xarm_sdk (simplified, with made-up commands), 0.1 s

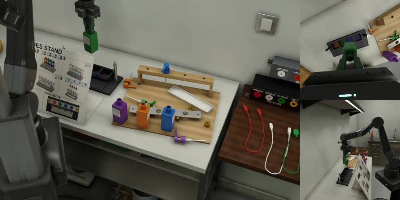R 482 -325 1125, 0 0 -100, -81 -58 0, 21. Base. Camera -1065 -189 2095, 71 -19 -67, -25 -97 1
arm.set_servo_cartesian([482.0, -325.4, 1124.9, 179.8, 0.2, -54.5])
arm.set_gripper_position(163)
base.move(0.0, 0.0, 0.0)

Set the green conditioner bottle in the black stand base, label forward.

arm.set_servo_cartesian([500.0, -309.0, 1111.3, 179.8, 0.0, -42.3])
arm.set_gripper_position(152)
base.move(0.0, -0.1, 0.0)
